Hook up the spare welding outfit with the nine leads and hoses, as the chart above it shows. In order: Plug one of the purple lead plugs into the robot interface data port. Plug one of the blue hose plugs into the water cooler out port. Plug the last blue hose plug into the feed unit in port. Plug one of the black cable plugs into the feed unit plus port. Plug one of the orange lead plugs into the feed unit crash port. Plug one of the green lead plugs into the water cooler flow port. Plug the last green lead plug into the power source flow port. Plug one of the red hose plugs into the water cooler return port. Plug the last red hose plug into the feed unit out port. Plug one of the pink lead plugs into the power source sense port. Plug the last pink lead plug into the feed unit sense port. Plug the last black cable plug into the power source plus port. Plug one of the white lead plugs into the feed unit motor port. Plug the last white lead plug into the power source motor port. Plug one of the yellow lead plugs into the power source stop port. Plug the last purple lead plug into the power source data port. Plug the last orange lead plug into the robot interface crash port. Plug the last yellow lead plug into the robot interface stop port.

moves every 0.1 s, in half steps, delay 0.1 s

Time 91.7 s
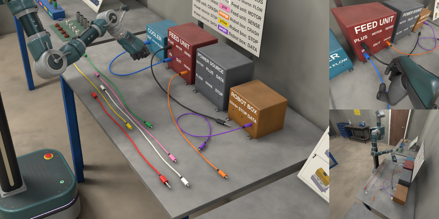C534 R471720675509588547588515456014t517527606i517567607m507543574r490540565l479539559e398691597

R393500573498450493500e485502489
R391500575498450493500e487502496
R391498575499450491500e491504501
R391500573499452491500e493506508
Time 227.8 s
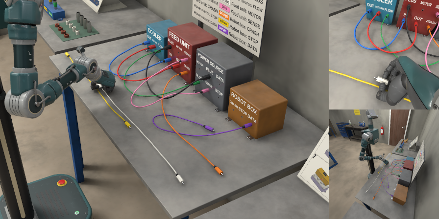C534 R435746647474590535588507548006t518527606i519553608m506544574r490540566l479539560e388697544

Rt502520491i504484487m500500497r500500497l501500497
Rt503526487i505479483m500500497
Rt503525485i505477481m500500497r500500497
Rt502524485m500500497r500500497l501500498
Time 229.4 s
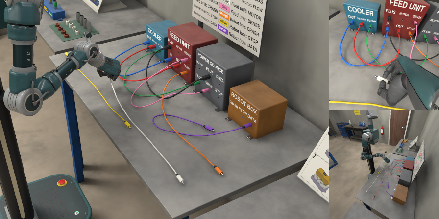C534 R445731649483590540597507524002t519533608i518555610m506545563r490541557l478541552e384701555

R562466516499548498500e547514552
R560468516498548499500e555510554
R559470518498548499500t501518487i505478482m500500499r500501499e561506556
R559472518496548499500t500514490i504482486m500501498l500501499e566502557
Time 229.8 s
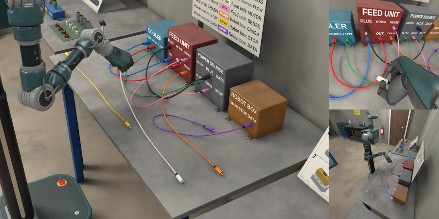C534 R459724653498590543599507488002t519533608i519555610m506545563r490542556l478542551e393704566

R559472518496548499500t500509493i503485490e572498559
R560474516498548499500t500510493i503484489m500501500e576492558
R562476516498548499500m500500501l501499500e578484561
R566476518498548499500t500512492i503483488m500499501l501499501e564480571
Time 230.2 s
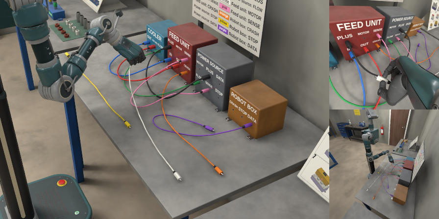C534 R473718656513591540589507454002t519533607i519555610m506546561r490543555l478543550e408703578

R570480519498548499500e548478583
R571488519498548499500t501512492r500500501e539474587
R573502522498546499500t501513491i504482487e542468584
R570516525498540499500t501516489i504480484e555460567
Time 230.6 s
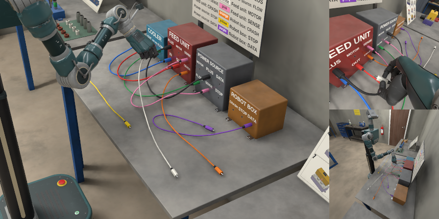C534 R489714659526591532567507426002t519533607i519555610m506545562r490543555l478542551e419699595

R554526521498526499500t502518488i505478483e549466540
R533526514t502520486i506477481e535478517
R510516507500502500500t502522484i506475478e515492505
Re506498500
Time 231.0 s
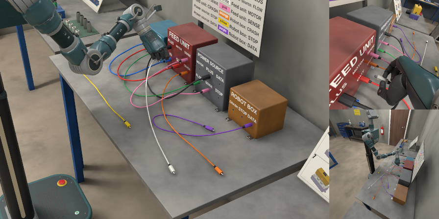C534 R502719663532591525551506414002t519533607i518555610m506545562r490543556l478542551e429692604

hold
hold
hold
R496500499
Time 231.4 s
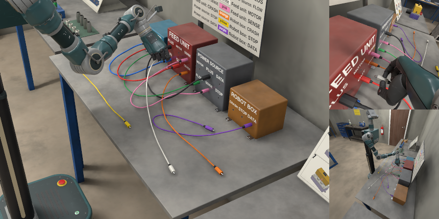C534 R502720663532591525551506414001t519533607i519555610m506545562r490543556l478542551e429692604

R485504493
R469510484
R446518471499500498500
R426522461
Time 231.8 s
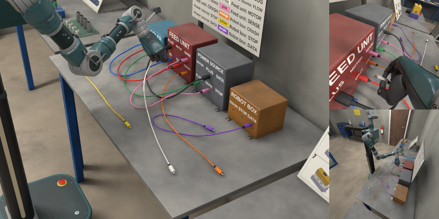C534 R499721662532591525551506414001t519533608i519554609m506545562r490543556l478542551e427694602

R414522453499500496500e446532442
R411520450e446528438
R409518450499500496500e441524438
R409520450e441520439
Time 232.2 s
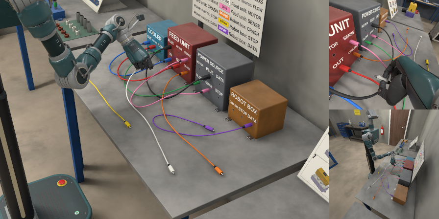C534 R482725652534591525551505414001t519533608i519555609m506545562r490543556l478542551e416700590

R410526452499502498500e441516439
R414534453497502497500e441510440
R421546457497500497500e443506441
R432556463499500498500e449502447
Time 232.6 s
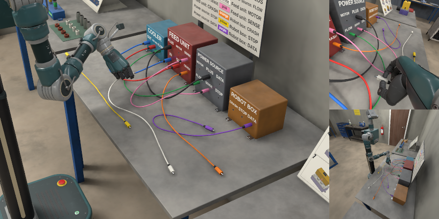C534 R464731642536590524550503414001t519533608i519555609m506545562r490543556l478542551e402704577

R454554474e465500464
R475546486e481498480
R490534497
R496522501
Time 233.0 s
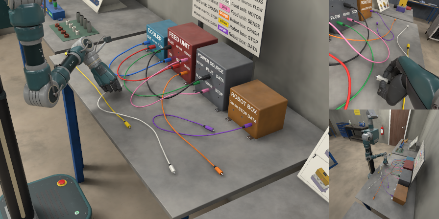C534 R453743636537590523550502414001t519533608i519555609m506545562r490543556l478542551e394704569

R498510501
hold
Rt501518487i505478483r500501499
Rt501514490i504482486m500501499r500501498l500501499
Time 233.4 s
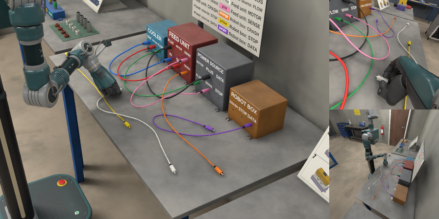C534 R453745636537590523550502414001t519533608i519555609m506545562r490543556l478542551e394704569

R499498502501500498500t501509496i503487492r500501499
Rt500503498i501495497m500500499r500499500l500500499
R498500501t500499500i501500500m500499501r500499501l500499501
Ri500501500
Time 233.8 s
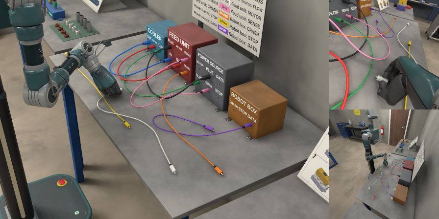C534 R453745636538590524550502414003t519533608i518555610m506546561r490543555l478543550e394704569

Rt500498500i500502500
Rt500498499
Rt500495499i499506499m500500502r500500502l501500501
Rt499491499i499511498m500499506r500499504l500500503
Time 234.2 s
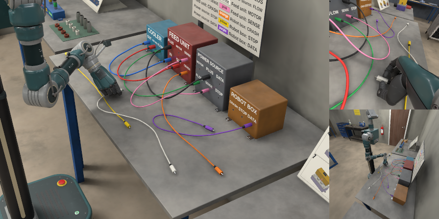C534 R453745636538589524550502414006t519531608i518557610m506545562r490543556l478542551e394704569

Rt499494499i499509498m500499508r500499503l501499504
Rt498499500m500499507r500498506l501498506
Rt499503500m500500506r500500504
Rr500500504l500499502
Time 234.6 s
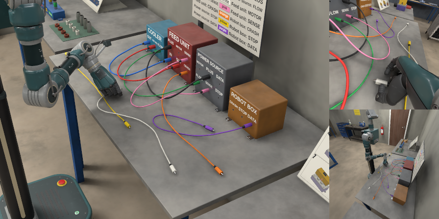C534 R453745636538589524550502414017t518524607i517567608m506544570r490541560l478541555e394704569

R498496499r500500502l500500502
R498480499t500502500m500500501r500500502
R498466499t500501500
R499464502r500500502l501499501
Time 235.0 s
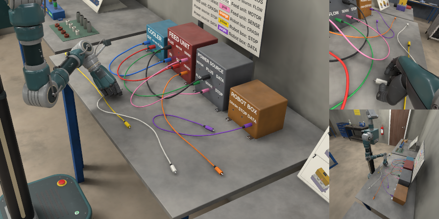C534 R453744636538590524550502414014t517526607i517567608m506544573r490541564l478540559e394704569

R499470502r500499501
R498482501
hold
hold
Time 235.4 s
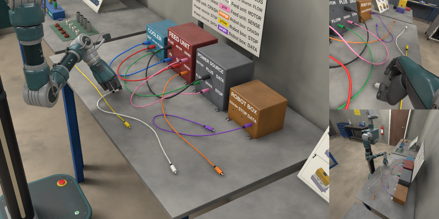C534 R453737636538590524550502414013t517527607i517567608m506544574r490540566l479539560e394704569

hold
R499498510500492500500t500501499i500498499
R501496519498486499500t501505498i501495498m500500499r500500499l500501499
R502498521498484499500t500501499i500498499m500500501r499500500l500501500
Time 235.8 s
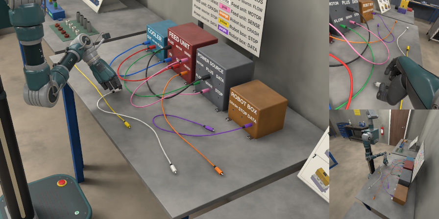C534 R453737638537590525555501416011t517528606i518566607m506544574r490540566l479539560e395704569

R501502519500486500500t501505498i501495498m500500498r500500498l500500498e518500497
R498502512500490500500t500499500i500500501m500500501r500500501l500500501
Rt500499501i500501501
Rl500500501
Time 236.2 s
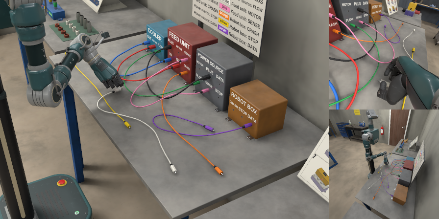C534 R454737641535590527561501420007t518531605i518563607m506543573r490540565l479539559e397704569

hold
R501500502
R512508508500502500500
R523516515502504501500
R523526515
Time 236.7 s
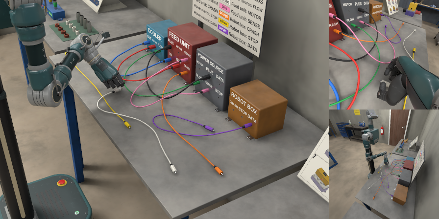C534 R456739642535590527560501420010t518529606i518565607m506543574r490540566l479539560e398704571

R516530511500502500500
R500530500
R484524491
R472514481
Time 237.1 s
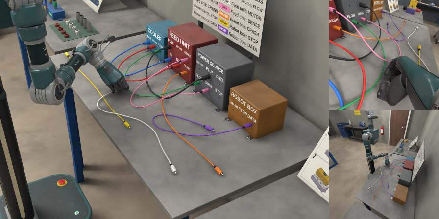C534 R459744643535590527559501419010t518529606i518565607m506543574r490540566l479539560e399704573

R469504478
R472504483e490498478
R480506490
R489506495
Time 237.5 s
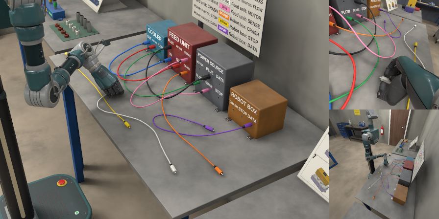C534 R453746639535590527559502419010t518529606i518565607m507543574r490540566l479539560e395704568

hold
hold
hold
Ri499501501
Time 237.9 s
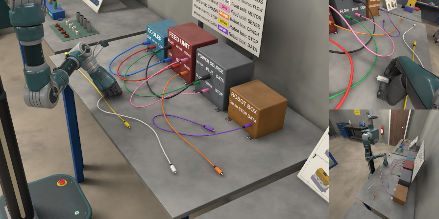C534 R452747639535590527559502419010t518529606i518565607m506543574r490540566l479539560e395704567

hold
Rt499499501
Rt499499500
hold
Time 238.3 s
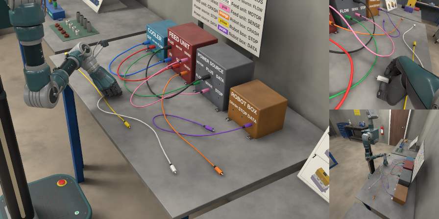C534 R452746639535590527559501419010t518529606i518565608m506543574r490540566l479539560e395704567

Rt500504500i500497500
Ri500495500
hold
Rt500503500i501495500
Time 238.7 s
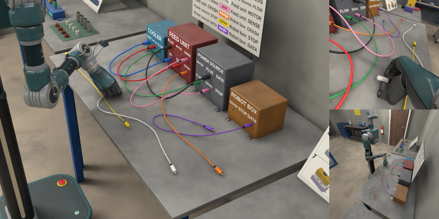C534 R452746639535590527559501419007t518531606i518563608m506543574r490540566l479539560e395704567

Ri501495500
Rt500497500i501495500
Rt500504497i501494497m500500499r500500499
Rt501515492i502486491m500500497r500500497l500500497
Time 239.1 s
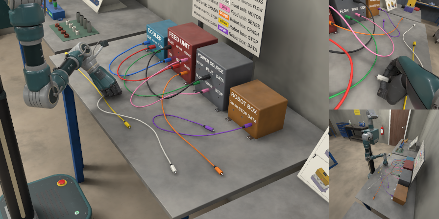C534 R452746639535590527559501419004t518532607i519558608m507543574r490540566l479539560e395704567

Rt502523487i504481486l501500497
Rt502519490i502484490m500500497r500500497
Rt502515493i500487493m500500497r500500497l501501497
Rt502511495i501490495m500500497
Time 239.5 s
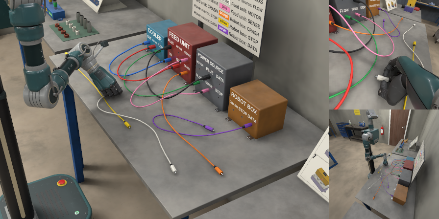C534 R452747639535590527559502419001t517534606i519557607m507544571r490540563l479539557e395704567

Rm500500497r500500497
Rm500500497r500500497l500500498
Rm500500497l500500498
R498496499m500500497r500501497l500500498
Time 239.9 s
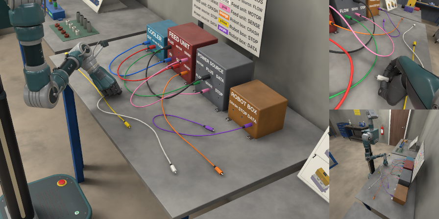C534 R452747639535590527559502419001t517534606i519557607m507544567r490540559l479540554e395704567

R498484499
R505466504m500501498l500501498
R521444515502502501500
R541430525502504501500m500501498r499501499
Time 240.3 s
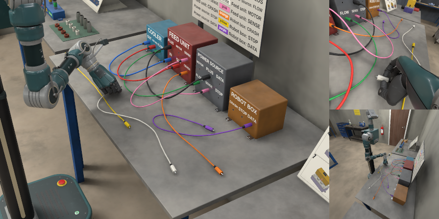C534 R453742639535590527559502419001t517534606i519557608m507544564r490541557l479541552e396704569

R568430537502506501500e552498555
R588438547502508501500e567494568
R599446553504508501500r500502499l500501500e569488575
R601452553504508501500e569482577
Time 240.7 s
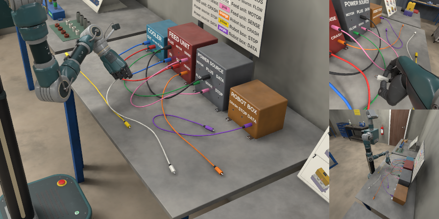C534 R466729646536589527555503417002t517534606i519557608m507545562r490542556l478541551e405704578

R601454553504506501500i502489494e569476577
R599456553504506501500t501514492i502487492e567468575
R593466551502506499500t502517490i502485490e563464569
R583482544502506499500t503519488i500483488e554464558
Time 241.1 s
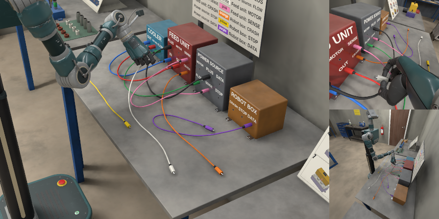C534 R491718658536589528550507414001t516534606i521557608m507545562r490543556l478542551e423696598

R557506532t504521487i502481487
R530520517t505523485i505479485
R508516507
hold
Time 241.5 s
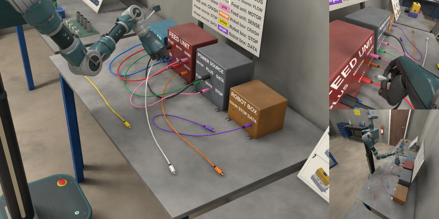C534 R502719664536589528549507413001t516535606i519557607m507545562r490543556l478542551e428693603

Rt503518489i504482489l500500499
Rt503514492i503486492m500501498r500501498
Rt502510495i502490495m500501499r500501499
Ri502490494
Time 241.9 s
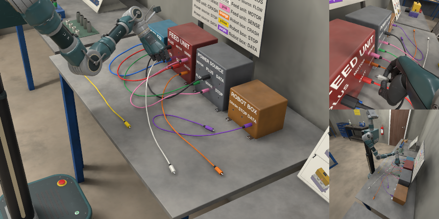C534 R502720664537589528549507413001t517535606i519557608m507545562r490543555l478542550e428693603

Rm500500501r500500501
R496500499
hold
hold
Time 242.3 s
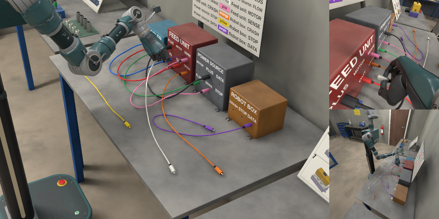C534 R502720664537589528549507413002t517534606i519557608m507546562r490544555l478542550e428693603

R513498512496504505500e528480519
R529496521493510510500e550460536
R535494523493510510500t502512493i503488493l501500501e553452539
R526496518495508509500e543458530
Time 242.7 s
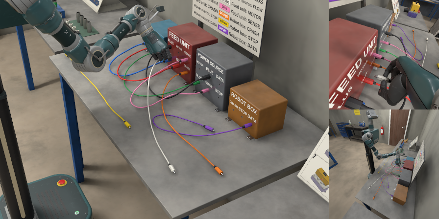C534 R505720665534591524546507411002t517534606i519557608m507546562r490544556l478542550e433689607

R512494510t502515492i503486492e526474518
R501496502499502502500t502514492i503487492
Rt501511494i502490494
Rt502511494
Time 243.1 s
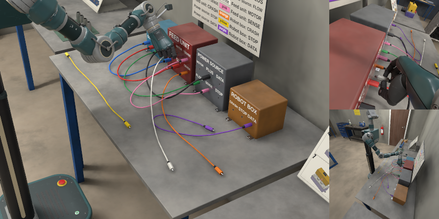C534 R509720668531593521542506409002t517534606i519557607m507546562r490544556l478542551e438684611

hold
R503498505
R508498507e515486505
R510498507e520484504
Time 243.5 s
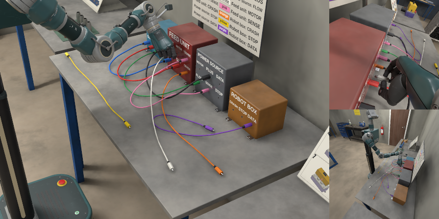C534 R509720668531593521542507409002t517534606i519557607m507546562r490544556l478542551e438683611

R509498505e518484503
R507498506500502500500
R506496508500504500500t502512493i502488493r500499500
R506496508500506500500t503514492i503486492
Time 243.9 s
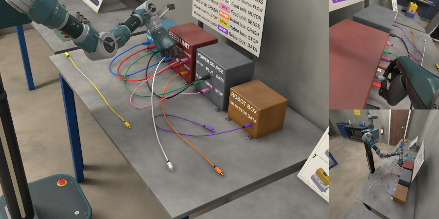C534 R512720669531593521541507409002t516534606i519557607m507546562r490544556l478542551e442680612

R507494511t504516491i502484490e513484512
R504494514501504498500t505518489i499482488e516482511
R505496512501504498500t506520488i503480486e514482510
R505500510500504500500t507522485i505478484e509482511
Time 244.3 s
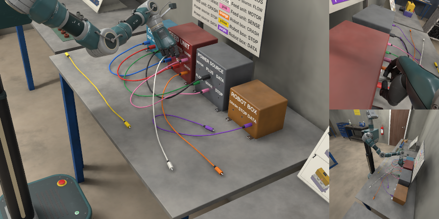C534 R512719670532593520538506408001t514535605i518557607m507546562r490543556l478542551e443678614

R508500509e510484509
R508498507500502500500t507522486e511486505
R510496507501502498500e511486503
R510494507501502498500e510486507
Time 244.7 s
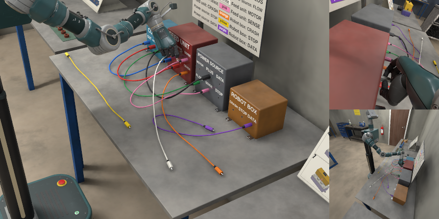C534 R512720671532593519536506407001t514536605i519557607m507546562r490543556l478542551e445676615

R508492507500502500500
R504494507
hold
hold
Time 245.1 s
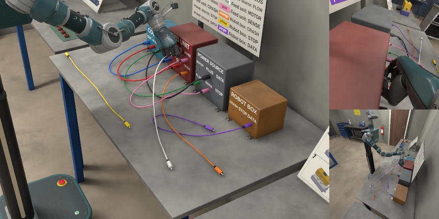C534 R513720671533593518534506406001t514536605i519557608m507546562r490543556l478542551e446674615

R501496504t506517490i504483488
R499498502t502506497i501493497
R498498501t500499500i500500501
R498494501i500501500
R491474495t500498500i500501500
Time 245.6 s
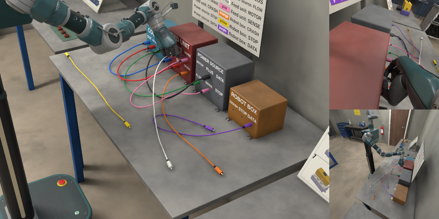C534 R513720671533593518534506406002t514535605i518558608m507546562r490543556l478542551e446675615

R484454483500504500500t500497500i500501499
R475456444500512500500t500494500i499506499m500499502r500499501l500499501
R472472406500520500500t502495501m500498506r500500503
R479492389498526499500t503496501m500498507r500499504l501498505e453560455
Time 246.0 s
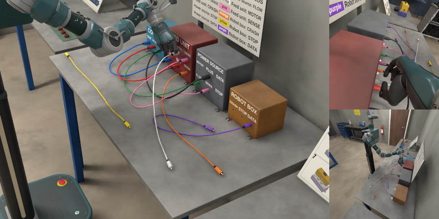C534 R511713666534592518531507405007t514532605i518561608m507545562r490543556l478542551e447677609

R488504388498528499500i500502500m500498508r500498507l500499503e419568486
R488516386498532499500m500500506l501499506e416558494
R493518379497534497500t501500500m500500504r500499504l500499504e436542485
R496520374497536497500m500501502r500500502l501499504e451532481
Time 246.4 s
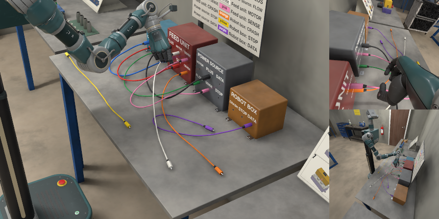C534 R508713638537592510508507401012t517528606i518566608m507543572r490540564l479540556e431692601

R499520370496538499500r500500502l500500502e465524479
R499518372496540499500m500500501e475516480
R498518374496540499500e482512478
R497518376496540499500e491510474
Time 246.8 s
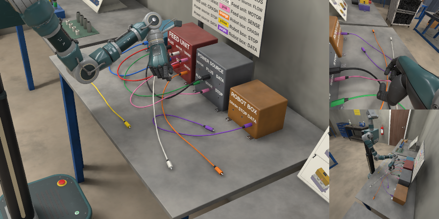C534 R508716614539592500485506401012t517528606i518566608m507544574r490540566l479539559e425696597

R498516374496540499500e498508472
R498516374496540499500
R498516376498540499500
R498516376498540499500
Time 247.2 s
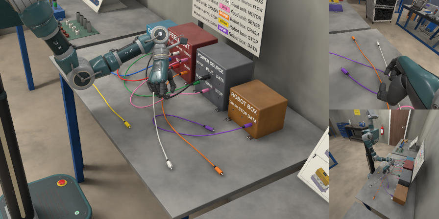C534 R507721583537592486454505412012t517528606i518566608m507543574r490540566l479539559e424698589

R499516377496538499500
R499516377496536499500
R499516377498536499500
R498518376498534499500
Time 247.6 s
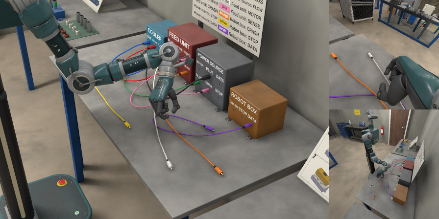C534 R507724559532592476433504425012t517528606i518566608m507543574r490540566l479539559e427697583

R498520376498532499500e533482472
R495526384498528501500e539478497
R495534398498526501500e541476502
R495542434498518499500e531482493
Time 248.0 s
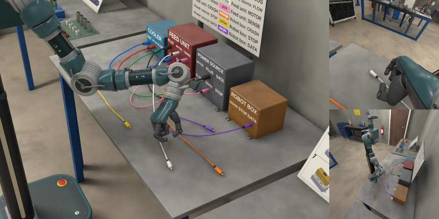C534 R506730529524592468416503445012t517528606i518566608m507543574r490540566l479539559e436692578

R497542468498510499500
R497528491
hold
hold
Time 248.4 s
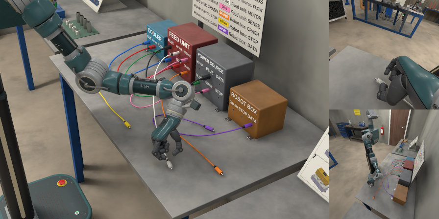C534 R506738522522591466413502451012t517528606i518566608m507543574r490540566l479539559e438691577

hold
R498500501
R498502501500504500500t500499500i500501500
R498508499498518499500
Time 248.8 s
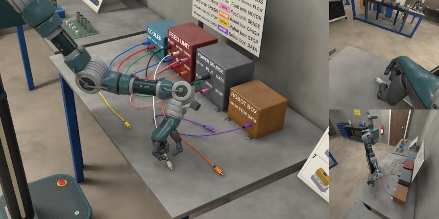C534 R506738523522591466413502451012t517528606i518566608m507543574r490540566l479539559e438691577

R500516500498530499500
R501528498500528500500
R498532499500520500500
R496528501
